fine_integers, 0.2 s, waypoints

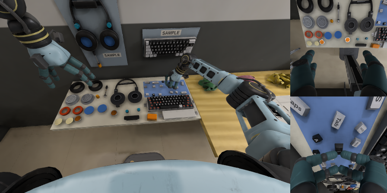R 574 -201 32, -1 36 -93, -100 -2 0, 5, tips 19 -10 109, 19 11 110, -19 7 108, -19 -7 108. L 396 240 302, 0 0 -100, 0 -100 0, 112, tips 19 66 131, 19 -66 131, -19 -66 131, -19 66 131. Camera 126 -5 558, 57 -4 -82, -8 -100 0
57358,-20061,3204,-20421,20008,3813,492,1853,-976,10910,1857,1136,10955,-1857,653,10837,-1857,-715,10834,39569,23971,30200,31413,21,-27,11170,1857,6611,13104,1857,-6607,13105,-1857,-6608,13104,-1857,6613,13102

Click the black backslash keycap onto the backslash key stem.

54581,-21790,3934,-25093,14881,4698,0,1852,-705,10730,1857,716,10718,-1857,453,10637,-1857,-515,10634,39597,23972,30189,31419,17,-26,11170,1857,6611,13104,1857,-6607,13105,-1857,-6608,13104,-1857,6615,13101
